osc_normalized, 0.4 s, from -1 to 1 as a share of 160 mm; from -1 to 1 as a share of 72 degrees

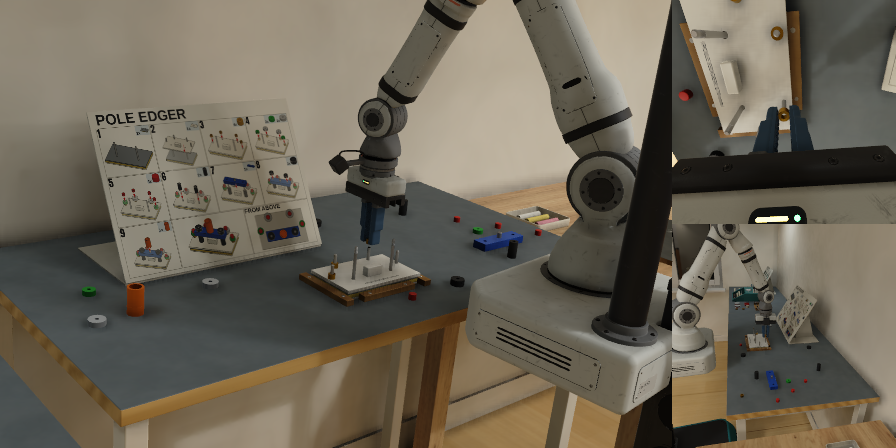R 450 108 68, 0 0 -100, 100 -10 0, 12. Base. Camera -563 1262 614, 65 -68 -33, -70 -71 8

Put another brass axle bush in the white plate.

[-0.001, 0.007, -0.014, 0.000, 0.000, 0.000, 1.00, 0.000, 0.000, 0.000]
